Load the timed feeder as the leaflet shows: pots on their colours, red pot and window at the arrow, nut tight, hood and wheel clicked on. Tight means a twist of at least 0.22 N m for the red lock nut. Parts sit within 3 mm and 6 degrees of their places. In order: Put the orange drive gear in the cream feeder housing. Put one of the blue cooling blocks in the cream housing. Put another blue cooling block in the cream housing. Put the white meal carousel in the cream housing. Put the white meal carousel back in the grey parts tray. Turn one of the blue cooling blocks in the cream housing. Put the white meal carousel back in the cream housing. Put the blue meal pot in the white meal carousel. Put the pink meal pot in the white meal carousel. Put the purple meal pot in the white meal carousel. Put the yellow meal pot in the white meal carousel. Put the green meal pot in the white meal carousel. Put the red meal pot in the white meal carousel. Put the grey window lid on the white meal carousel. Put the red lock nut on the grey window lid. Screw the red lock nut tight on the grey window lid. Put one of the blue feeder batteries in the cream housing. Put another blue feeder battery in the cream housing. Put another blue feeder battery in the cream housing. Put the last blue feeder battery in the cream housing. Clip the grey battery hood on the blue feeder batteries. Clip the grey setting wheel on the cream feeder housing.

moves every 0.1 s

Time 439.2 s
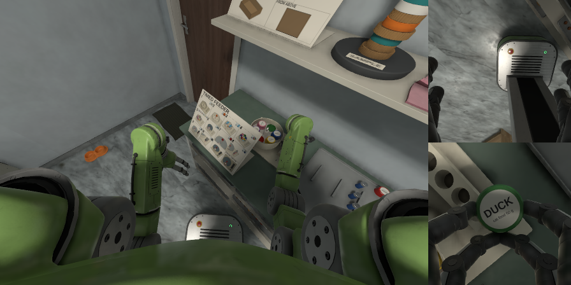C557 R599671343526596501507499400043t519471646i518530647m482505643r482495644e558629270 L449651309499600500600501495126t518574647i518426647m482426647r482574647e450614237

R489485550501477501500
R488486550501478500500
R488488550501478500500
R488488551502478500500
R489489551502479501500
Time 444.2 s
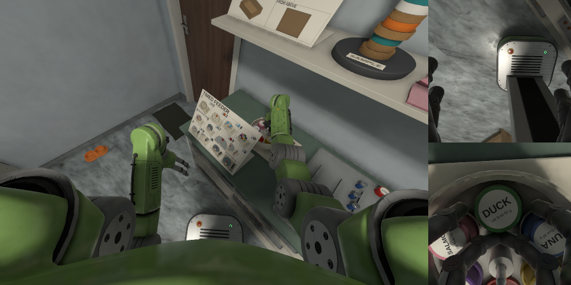C557 R588680391519597516565500424065t518460647i518540647m482505644r482495644e561612305 L450651309499600500600501495126t518574647i518426647m482426647r482574647e450614236

hold
Rt500501500i500499500r500524485
Ri500501501
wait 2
R500492499
R500483499
R500473499m500476486
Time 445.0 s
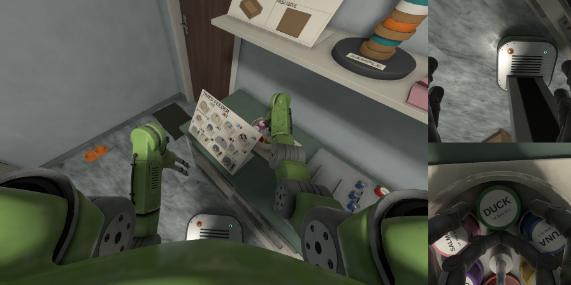C557 R588677391519597517565500424063t518461647i518540647m482505644r482495644e561612304 L449651309499600500600501495126t518574647i518426647m482426647r482574647e450614236

R499468498t500499500i500501500
R499468499t500498500
R499474499
R500485499t501499500
hold
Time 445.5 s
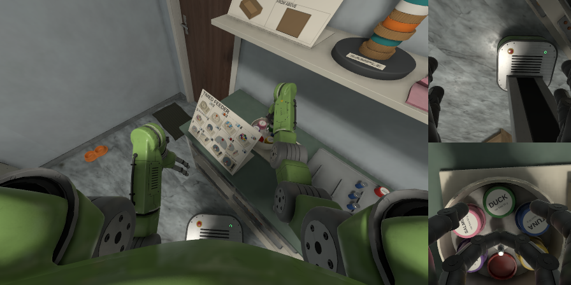C557 R588664391519597517565500424065t518460647i518540647m482505644r482495644e561609305 L449651309499600500600501495126t518574647i518426647m482426647r482574647e450614236

hold
hold
hold
B495495500
Rt500499500 B485486500
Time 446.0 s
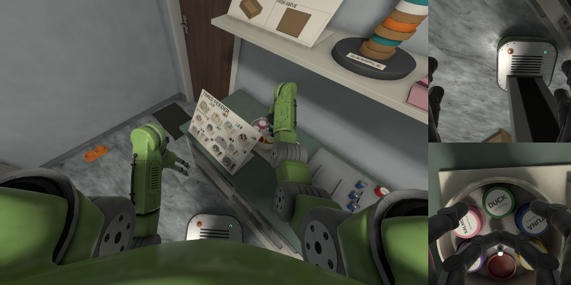C558 R588664390520597516565500424065t519460647i518540647m482505644r482495644e562609304 L450651308500600500600500495126t518574647i518426647m482426647r482574647e451614235

R501498498500500500500 B474475501
B465467501
B459460501
B455457501
B454456502
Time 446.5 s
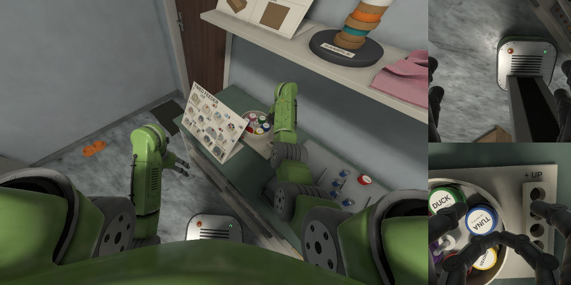C557 R588663390520597516565500424066t519459647i518540647m482505644r482495644e561609305 L450650308499600500600501495126t518574647i518426647m482426647r482574647e450614236

B457459501
B463464501
B471472501
B480481501
B491491500
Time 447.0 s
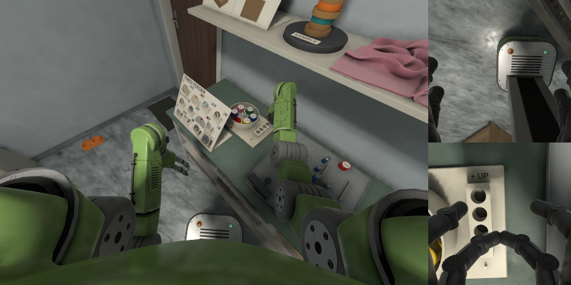C557 R587664392519597516565500424066t519459647i518540647m482505644r482495644e559609307 L449650310499600500600501495126t518574647i518426647m482426647r482574647e449614238

hold
hold
hold
hold
hold
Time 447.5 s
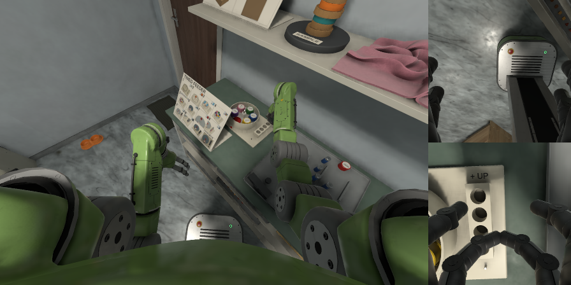C558 R589664390520597516565499424066t519459647i518540647m482505644r482495644e562609304 L450651308500600499600500495126t518574647i518426647m482426647r482574647e451614235

hold
hold
L499500500
hold
hold
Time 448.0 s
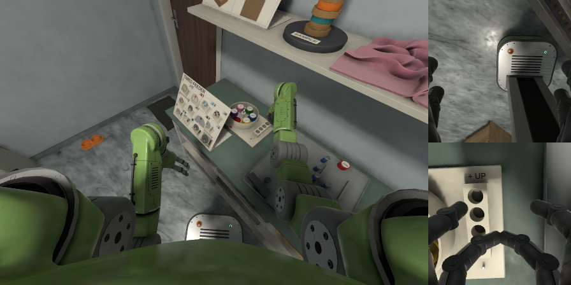C557 R588664391519597516565499424066t519459647i518540647m482505644r482495644e561609305 L449651309499600500600501495126t518574647i518426647m482426647r482574647e450614236

R507500493500501500500t500505500i500495500m500513501r500488501
R517501486500502500500t500501500i500499500m500536503r500463503
R527502480500503500500
R533503476500504500500i500502500
R540505471500505500500r500491500
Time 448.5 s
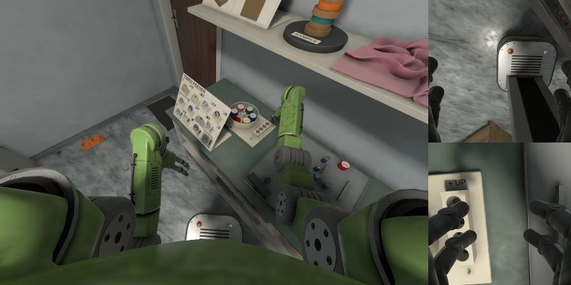C557 R598665384520597515562500422063t519460647i518539647m482538647r482462647e565612300 L449651309499600500600501495126t518574647i518426647m482426647r482574647e450614236

R544506468500506500500m500503500
R546506467500506500500
R546505467500506500500m500499500r500501500
R546505467500506499500m500499500
R546505467500507499500
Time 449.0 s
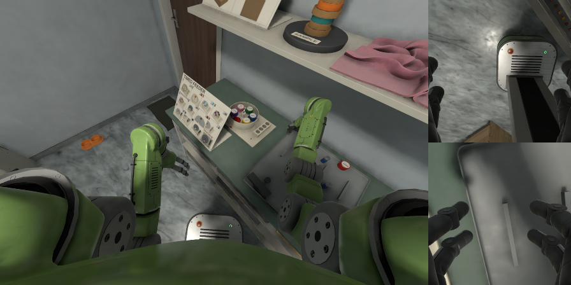C557 R622668368521597514554500416064t519460647i518540647m482540647r482460647e573617291 L449651309499600500600501495126t518574647i518426647m482426647r482574647e450614236

R545506467500507500500
R546505468500506500500
R546505467500506499500
R545504467500506499500
R546505467500506499500
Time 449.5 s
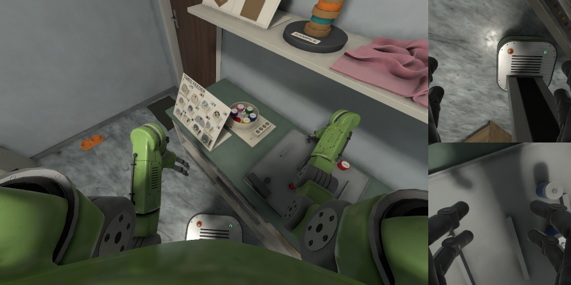C557 R646671351523597512544500410064t519460647i518540647m482540647r482460647e583618284 L449651309499600500600501495126t518574647i518426647m482426647r482574647e450614236

R546505467500506499500
R545505467500506499500
R544505468500506499500
R540508471500505500500
R534512475500504500500
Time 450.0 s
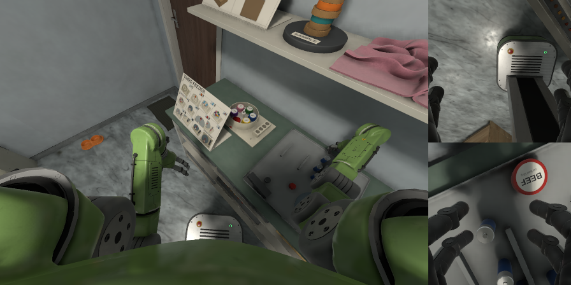C557 R669675335524597509535500406064t519460647i518540647m482540647r482460647e595614281 L449651309499600500600501495126t518574647i518426647m482426647r482574647e450614237

R525515481500503499500
R516515487500502499500
R507509493
hold
R499499499
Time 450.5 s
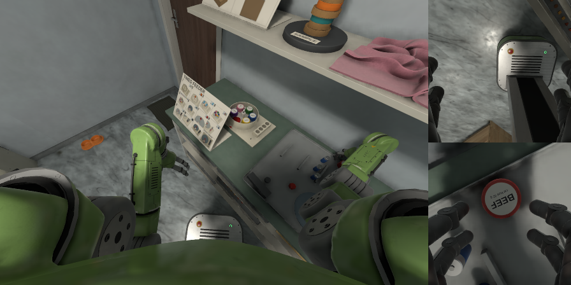C557 R677681330524597508532500405064t519460647i518540647m482540647r482460647e599613279 L449651309499600500600501495126t518574647i518426647m482426647r482574647e449614236

hold
R500500499
R502504499
R505509499500501499500
R504512499
